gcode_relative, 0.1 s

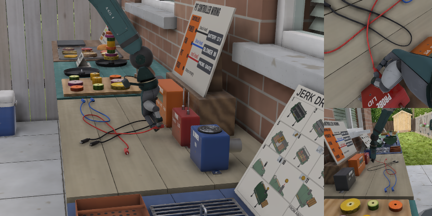R 520 -424 34, 4 -72 -70, 28 68 -68, 1, tips 18 34 107, 19 54 109, 6 45 62. Base. Camera -381 -1611 514, 59 77 -26, 80 -61 1

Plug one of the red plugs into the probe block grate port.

G91 G1 X-0.1 Y-0.3 Z-0.5 A0.0 B0.0 C0.2 S0.0
M100 (thumb) -0.5 -4.0 3.0
M100 (index) -0.5 3.5 3.5
